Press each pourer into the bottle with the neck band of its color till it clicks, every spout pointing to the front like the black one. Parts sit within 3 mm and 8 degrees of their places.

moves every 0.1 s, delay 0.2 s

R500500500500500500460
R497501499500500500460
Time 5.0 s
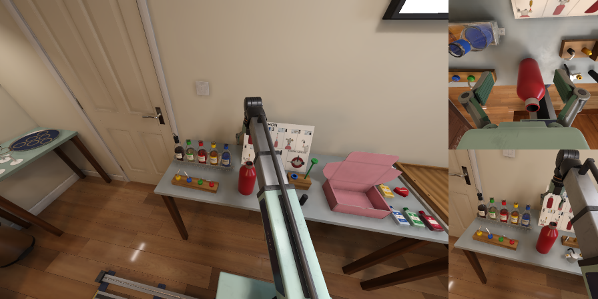C540 R532628413500600500598500482096e534579389

R493503497500500500460
R483507493500498500460
R473511489500495500470
R462516485500487500500
R454519482500478500500
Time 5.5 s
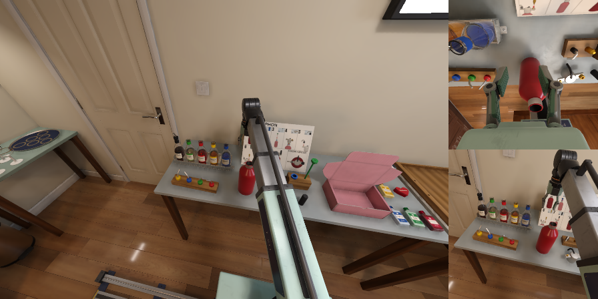C540 R530629412500600500598500483053e532580388

R447522479500468500500
R441523477500461500500
R438525475500456500500
R437526475500455501500
R438525475500455501500
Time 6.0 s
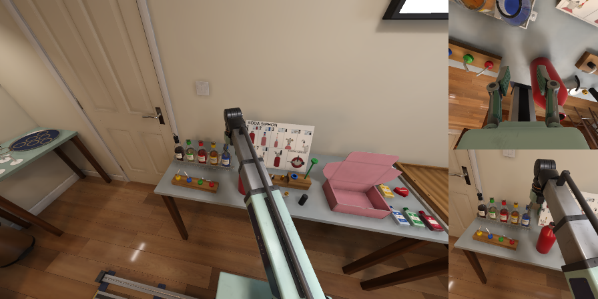C540 R507639403501600500597499524046e515587380

R439525476500457501500
R442523477500464500500
R445522478500474500500
R452519480499485500500
R459516484500493501500
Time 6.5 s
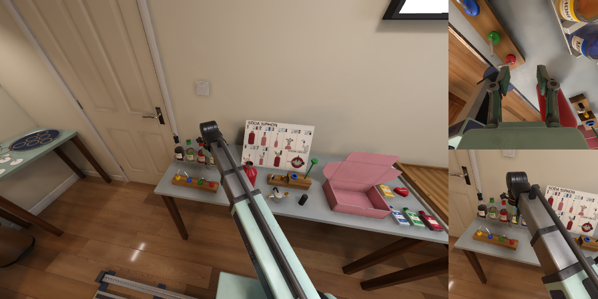C540 R480650392501600500564499577046e492597371

R469513488500497501500
R479509492
R488505495
hold
hold
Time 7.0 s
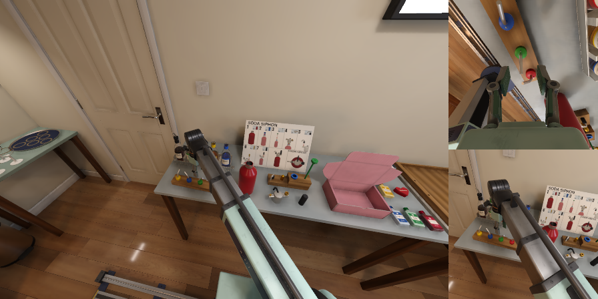C540 R466655387500600500556500583046e478603365

hold
R500504500
R500511500
R500522499500499500500
R500531499
R500535499
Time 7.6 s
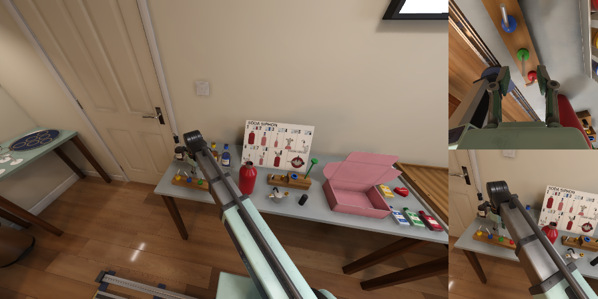C540 R464657386500600500556500583046e477604365

R500535500500499500500
R500530500
R500525500500499500500
R500517500
R500511500
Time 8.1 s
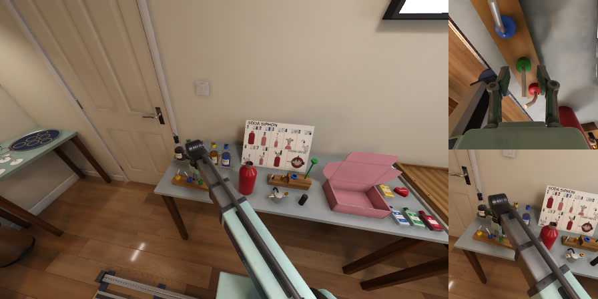C540 R464671386500600500555500584046e477616364

R500506500
hold
hold
R500500500500500500460
R500500500500500500460
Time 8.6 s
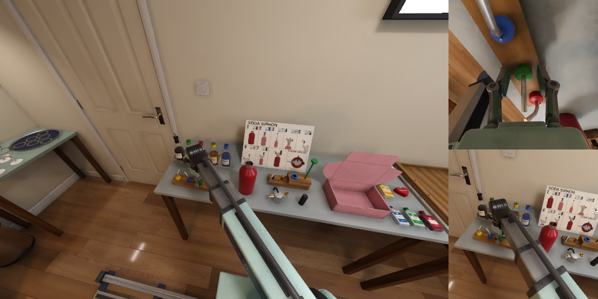C540 R464676386500600500554500584046e477621364

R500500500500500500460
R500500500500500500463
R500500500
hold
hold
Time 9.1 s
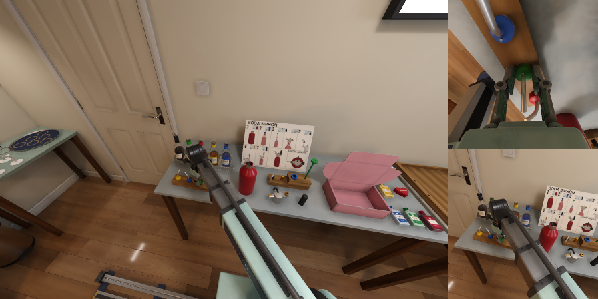C540 R464676386500600500554500584028e477621364

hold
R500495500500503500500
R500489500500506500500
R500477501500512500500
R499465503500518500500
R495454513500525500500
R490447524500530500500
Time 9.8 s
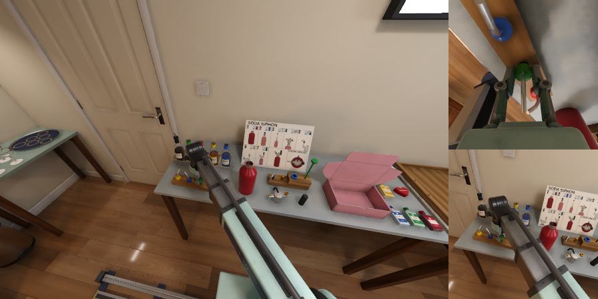C540 R464673386500600500560500580028e477617364

R485444537500535500500
R481444545499538500500
R479445550500539500500
R478448553500539500500
R477452555500539500500
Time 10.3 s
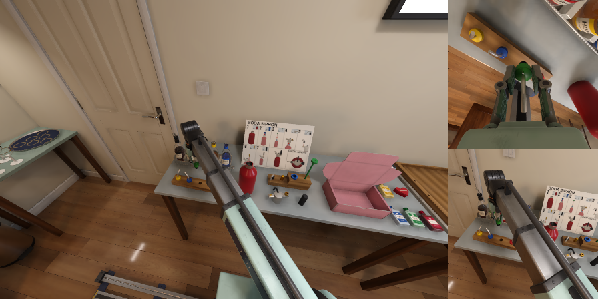C540 R460651397500600500589500545028e472598376

R477456557500537500500
R477461556500529500500
R478468553500520500500
R481480547500511500500
R484491539
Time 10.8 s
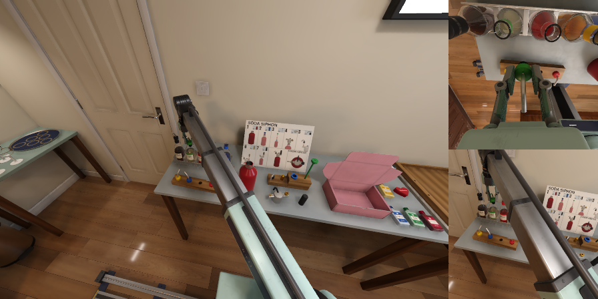C540 R449628423500600500599500488028e461579400

R490502525
R495508513
R498508505
hold
hold
